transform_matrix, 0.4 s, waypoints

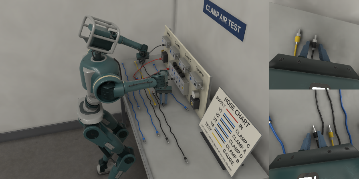R 447 -61 19, -15 -50 -85, -98 0 17, 24. L 449 583 16, 1 51 -86, 100 -3 -1, 32. Base. Camera -64 -1524 1228, 17 80 -58, 97 -23 -4
right matrix: 0.091 -0.985 -0.149 0.447 -0.867 -0.005 -0.498 -0.061 0.490 0.174 -0.854 0.019; gripper: 0.024
left matrix: 0.026 1.000 0.008 0.449 0.861 -0.026 0.509 0.583 0.509 -0.006 -0.861 0.016; gripper: 0.032
base: 0.000 0.000 0.000

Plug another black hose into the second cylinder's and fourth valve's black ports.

right matrix: 0.003 -1.000 -0.008 0.444 -0.866 0.002 -0.499 -0.061 0.499 0.008 -0.866 0.016
left matrix: 0.027 1.000 0.007 0.449 0.860 -0.026 0.509 0.583 0.509 -0.008 -0.861 0.015
